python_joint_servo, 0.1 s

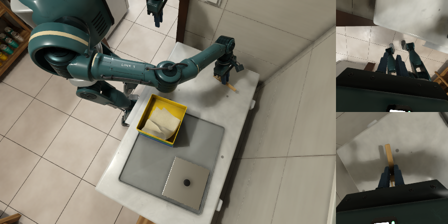R joints 80 14 -93 50 -119 78 89, 659 -192 61, 28 -31 -91, -75 -67 0, 13. L joints 89 27 -78 118 95 -100 64, 347 56 208, 0 -1 -100, -46 -89 1, 22. Torso joints 434. Base. Camera 320 -553 779, 4 30 -95, 100 -10 2
right.servo_j([1.397, 0.248, -1.622, 0.868, -2.075, 1.363, 1.557])
right.gripper.move(0.013)
left.servo_j([1.560, 0.473, -1.364, 2.066, 1.658, -1.742, 1.122])
left.gripper.move(0.022)
torso.move(0.434)
base.move(0.000, 0.000, 0.000)

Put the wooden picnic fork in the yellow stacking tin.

right.servo_j([1.486, 0.285, -1.592, 0.944, -2.037, 1.466, 1.546])
right.gripper.move(0.000)
